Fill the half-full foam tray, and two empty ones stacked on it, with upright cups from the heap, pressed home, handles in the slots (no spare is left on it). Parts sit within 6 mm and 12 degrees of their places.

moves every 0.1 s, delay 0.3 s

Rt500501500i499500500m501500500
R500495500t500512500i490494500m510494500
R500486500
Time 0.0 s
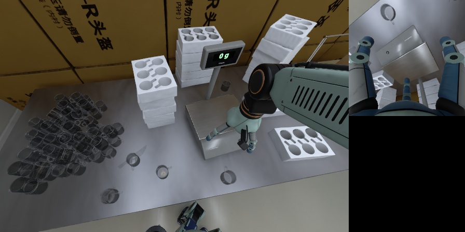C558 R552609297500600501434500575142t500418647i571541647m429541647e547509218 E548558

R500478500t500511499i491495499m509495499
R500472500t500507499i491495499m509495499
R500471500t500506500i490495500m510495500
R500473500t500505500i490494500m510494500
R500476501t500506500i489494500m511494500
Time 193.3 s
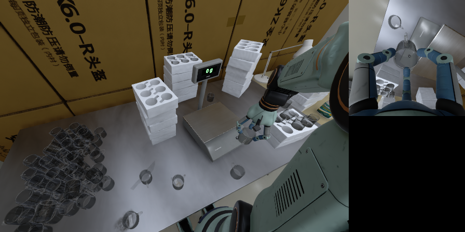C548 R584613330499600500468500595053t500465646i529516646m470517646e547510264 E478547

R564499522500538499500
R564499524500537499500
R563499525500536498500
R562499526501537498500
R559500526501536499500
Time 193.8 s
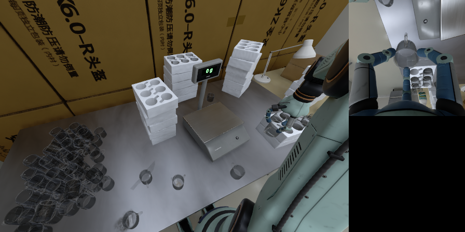C548 R619612340499600499539501592053t500465646i529516646m470517646e565516282 E478547

R555501525500532499500
R549504522500528499500
R540508519501523499500
R526514513501516499500i490493497
R512520506
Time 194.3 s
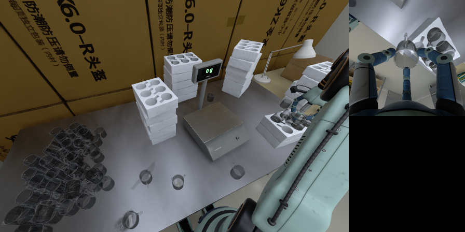C548 R651610353499600499587501549053t500465646i529516646m470517646e588533297 E478547

R504517502500502499500
R500508500
hold
hold
hold
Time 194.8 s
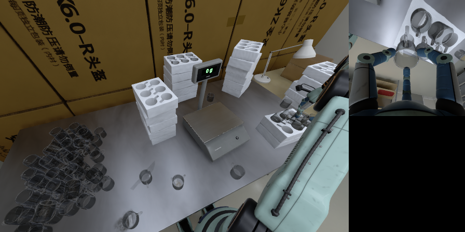C548 R662617359499600499596501527053t500465646i529516646m470517646e599545302 E478547

R501509500501501500500
R501519500500502500500
R500526499500502500500
R500527500500502500500
R500524500
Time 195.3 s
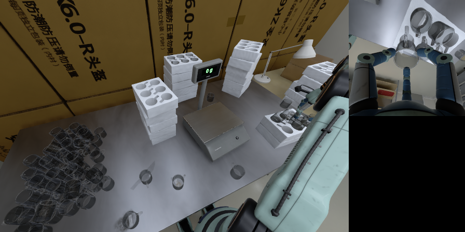C548 R663619359500600500597500526053t500465646i529516646m470517646e599545302 E478547

R500520500
R499515500
R499510500
R500505500m511491497
hold
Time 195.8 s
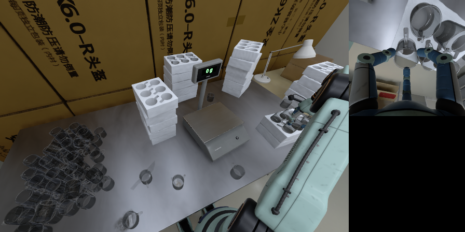C548 R663633359500600500597500523053t500465646i529516646m470517646e600549304 E478547

hold
Rt500508498i492495497m508494497
Rt500503499i497498499m503498499
Rt500499500i501501500m499501500
Rt500497500i503502500m497502500
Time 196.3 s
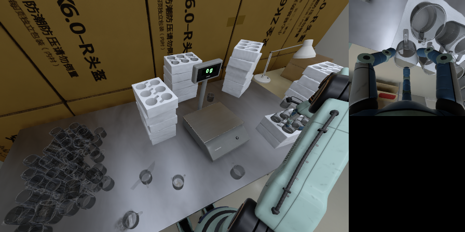C548 R663635359500600500597500523054t500464646i530516646m469517646e600549304 E478547

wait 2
Rt500501500
Rt500501500
R500499500
hold
R500496500
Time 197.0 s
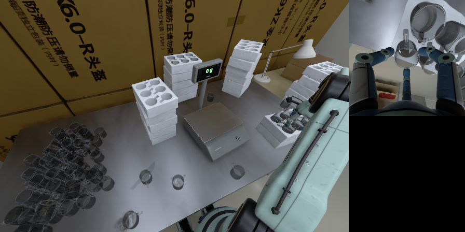C548 R663635359500600500597500523060t500462646i532518646m467519646e600549304 E478547

R500487500
R498477499
R488472498500496500500t500499500i501501500
R475472496500491500500m499501500
R458480493500485500500i502501500
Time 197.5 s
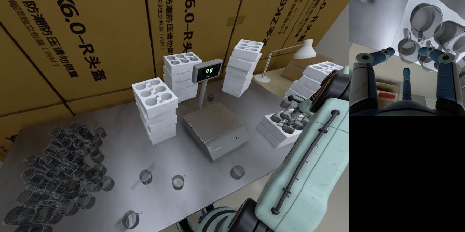C548 R663631359500600500597500523059t500462646i532518646m467519646e600548304 E478547

R445487490500480500500
R438491489500478500500
R436492489499477501500
R436492489499477501500
R437492489499477501500
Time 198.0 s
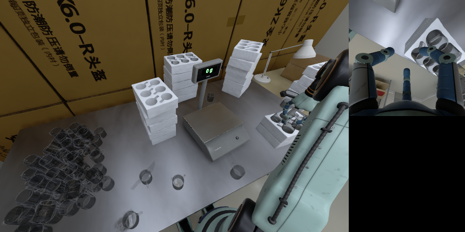C548 R642620355501600500588499547062t500461646i534519646m466519646e586533298 E478547

R436492488499477501500
R435492489500477501500
R436493489500477501500
R436493489499477501500
R437493489499478501500
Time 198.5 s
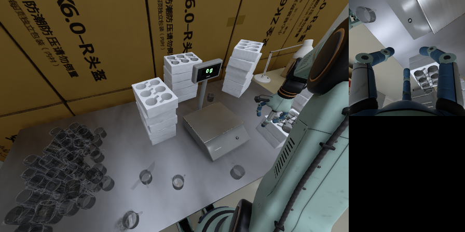C548 R607616349501600500560499580062t500461646i534519646m466520646e564518287 E478547

R436493490499477501500
R436492489499477501500
R436492489500477502500
R437493490500477502500
R436493490499477501500
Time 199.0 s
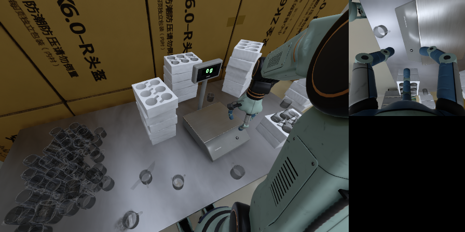C548 R572613343502600500521500598062t500461646i534519646m466520646e548511271 E478547

R435493490499477501500
R436493489499478501500
R437493490500478502500
R435493490500477502500
R435493490499477501500
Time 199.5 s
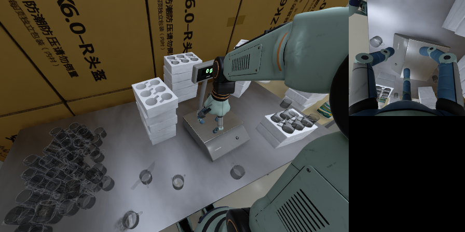C548 R538609337502600500478500597062t500461646i534519646m466520646e544509260 E478547

R434493490499477501500
R436494490499477502500
R436495489499477502500
R435498489500477501500
R435501490500478501500
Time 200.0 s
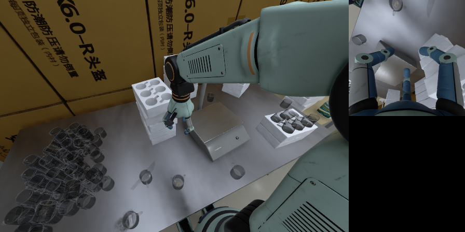C548 R503605331501600500439501579062t500461646i534519646m466520646e543509261 E478547

R434505490499478501500
R434510490499477501500
R437516490499478501500
R438520489500478501500
R438523489500478502500
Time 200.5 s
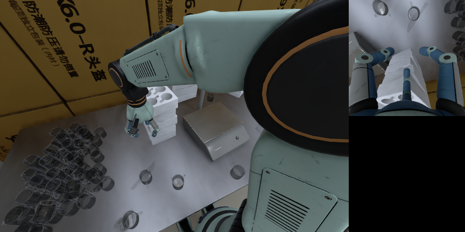C548 R468605324501600500411501546062t500461646i534519646m466520646e531513271 E478547

R439525490500479502500
R439527490500479501500
R440526490500479501500
R443525491500480501500
R450523492500483501500
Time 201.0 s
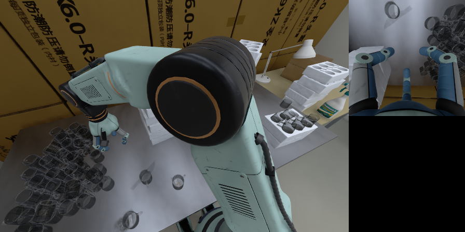C548 R436616319501600500400501507062t500461646i534519646m466520646e509524279 E478547

R457521493500485501500
R463518494500487501500
R471514495500490501500
R478510497500493501500
R487506498500496501500
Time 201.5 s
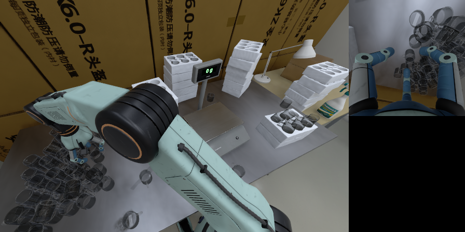C548 R409628314501600500403501474062t500461646i534519646m466520646e487542282 E478547

hold
hold
hold
B500502500
B500508500
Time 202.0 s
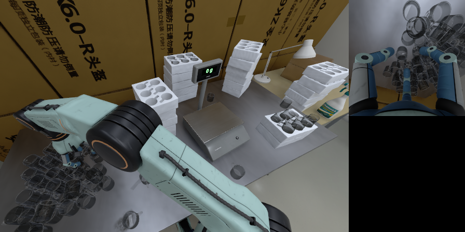C548 R401632312500600500406500465062t500461646i534519646m466520646e479551282 E478547

B500516500
B500523500
B499528500
B499530501
B500530501
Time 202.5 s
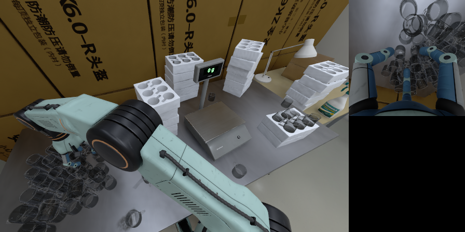C548 R401632312500600500406500466062t500461646i534519646m466520646e480550282 E478547

B500526500
B500519500
B500510500
hold
hold
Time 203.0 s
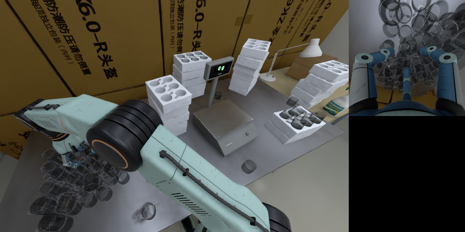C548 R401632313500600500406500466062t500461646i534519646m466520646e481550282 E478547

hold
hold
hold
R499510500500499500500
R499520500500498500500
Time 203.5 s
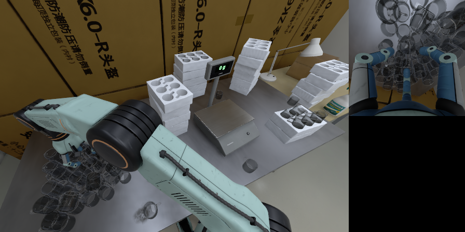C548 R401632313500600500406500466062t500461646i534519646m466520646e479550281 E478547

R499527501500497500500
R499530501500497500500
R499527500
R499521500
R500517500
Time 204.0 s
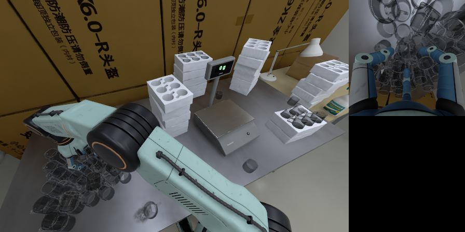C548 R400641313500600500407500463062t500461646i534519646m466520646e478553282 E478547

R500512500
R500507499
hold
hold
hold
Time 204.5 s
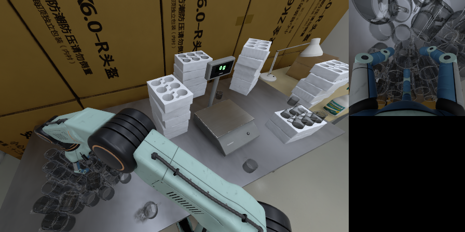C548 R400651313500600500408500462062t500461646i534519646m466520646e475558283 E478547

Rt500504500i496498500m504498500
hold
Rm504498500
Rt500504500i496498500m504498500
Rt500500501i499500500m501499500
Rt500503499i495498499m506496498
Rt500507498i490495497m510494497
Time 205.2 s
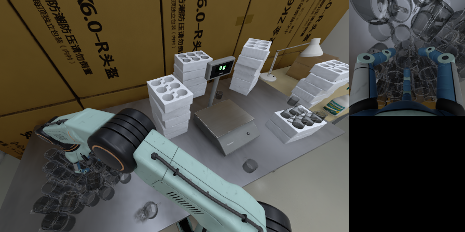C548 R400651313500600500408500462055t500465646i531517646m469518647e475558283 E478547

Rt500510497i487493496m513492496
R500494500
R500482500
R500469501
R501459501i489494496
R510456502
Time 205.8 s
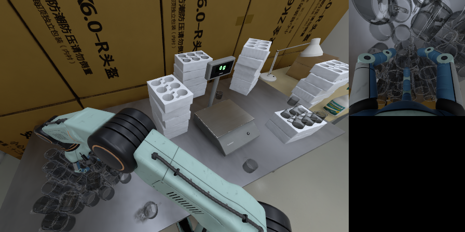C548 R400649313500600500408500462053t500465646i530517646m470517646e476557283 E478547

R526457506500499500500
R543464511
R555474514500499500500
R561482515
R563486515499499499500
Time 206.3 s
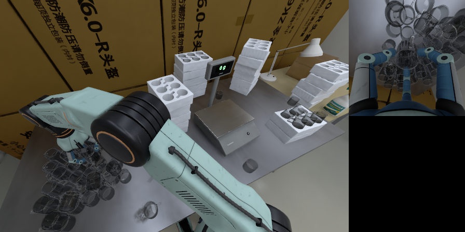C548 R408627315500600500408500461053t500465646i529517646m469517646e483546282 E478547

R562487515
R563486515500499499500
R564486515500498499500
R564486515i490494497m513494496
R563487516500499499500
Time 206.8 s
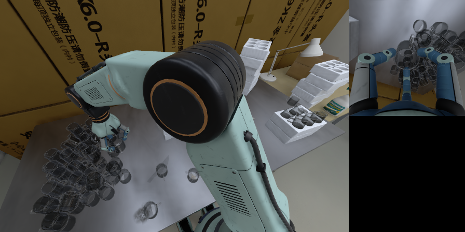C548 R441618322499600500409499460053t500465646i529517646m469517646e507525281 E478547

R563487516500499499500
R563487515
R563488515500499498500
R563490515500498498500
R562491516
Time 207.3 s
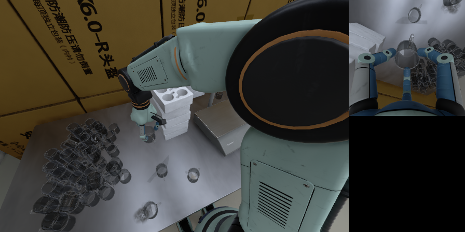C548 R475611330499600500410499457053t500465646i530516646m470518646e529515274 E478547

R564493516500499499500
R564496516500499499500
R564498516500499499500
R564500516
R564501516500499499500m511493497
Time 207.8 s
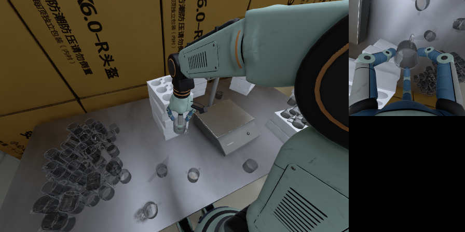C548 R510606339499600500411499455053t500465646i530516646m470518646e541510266 E478547

R565502516
R566503516500499499500
R565504515500498498500
R565503516
R565503516501499499500
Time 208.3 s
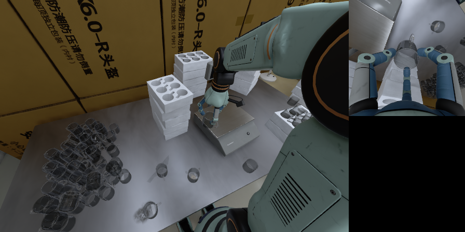C548 R544606347498600500411498453053t500465646i530516646m470517646e544510267 E478547

R565504516501499499500
R566504516
R565504516500499499500
R566504516500498499500
R565504516
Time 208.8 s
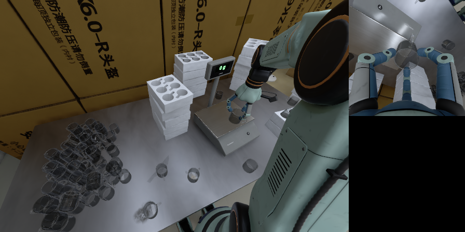C548 R579608355499600500413499451053t500465646i530516646m470517646e550514278 E478547

R565504516
R562504515500499499500
R558504513
R550503512501499499500
R544503510
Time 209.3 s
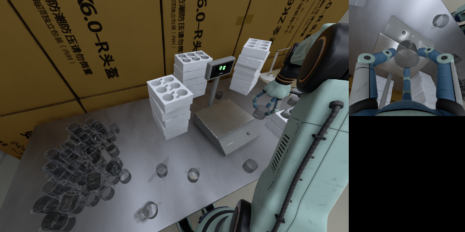C548 R614610363499600500414499449053t500465646i530516646m470517646e566522293 E478547

R536503508
R528502507
R518501504500499499500
R508500502
hold
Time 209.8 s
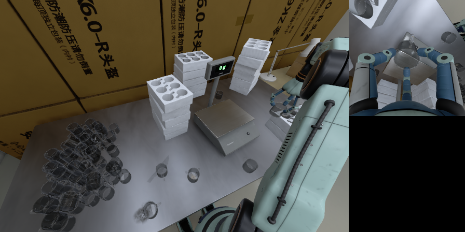C548 R638611369499600500414500448053t500465646i530516646m470517646e583535302 E478547

R499500500
hold
B500499500
R500500500 B500496500
B500492500
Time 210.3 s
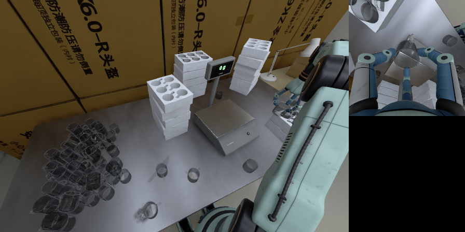C548 R641611370500600500415500447053t500465646i530516646m470517646e586538304 E478547

B500488500
B500483500
B500480500
B500477500
B500474499
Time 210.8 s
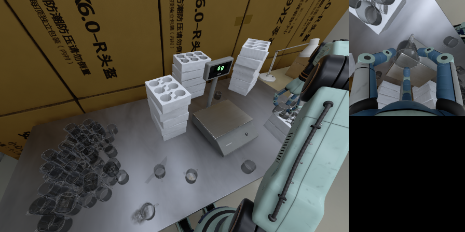C548 R641611370500600500415500447053t500465646i530516646m470517646e585538304 E478547

B500470499
B500468500
B501465500
B501465500
B500463500
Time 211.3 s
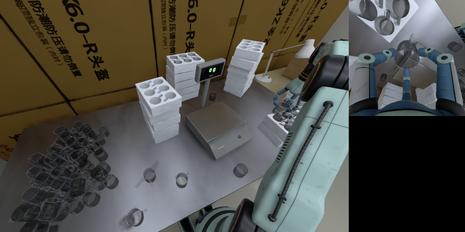C548 R641611370500600500415500447053t500465646i530516646m470517646e584538303 E478547

B500463500
B500462499
B500462499
B500462500
B500464500
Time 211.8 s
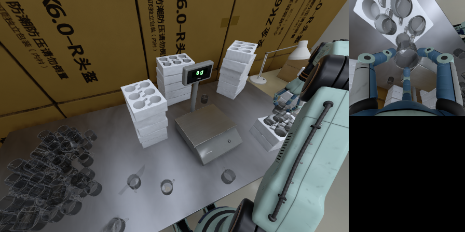C548 R641611370500600500415500447053t500465646i530516646m470517646e584538303 E478547

B500466499
B500468499
B500471500
B501473500
B501476500
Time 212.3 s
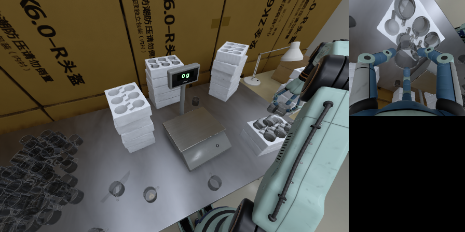C548 R641611370500600500415500447053t500465646i530516646m470517646e584538303 E478547

B500479500
B500483500
B500487500
B500491500
B500495500
